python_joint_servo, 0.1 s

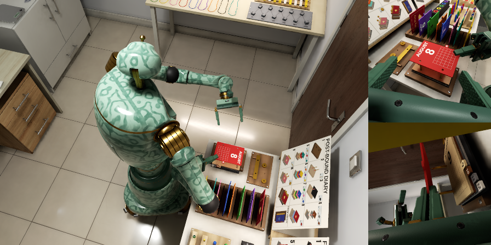R joints 11 51 -93 111 61 116 -12, 281 -257 96, 99 -12 -5, -6 -5 -100, 3. L joints 55 -3 -56 58 -106 85 -114, 433 -167 200, -38 -81 -45, -85 49 -18, 110. Torso joints 373. Base. Camera -187 -711 1521, 27 44 -86, 84 -55 -2
right.servo_j([0.186, 0.893, -1.619, 1.943, 1.066, 2.026, -0.202])
right.gripper.move(0.003)
left.servo_j([0.959, -0.058, -0.972, 1.004, -1.854, 1.488, -1.989])
left.gripper.move(0.110)
torso.move(0.373)
base.move(0.000, 0.000, 0.000)

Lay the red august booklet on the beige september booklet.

right.servo_j([0.187, 0.890, -1.619, 1.936, 1.066, 2.026, -0.198])
right.gripper.move(0.000)
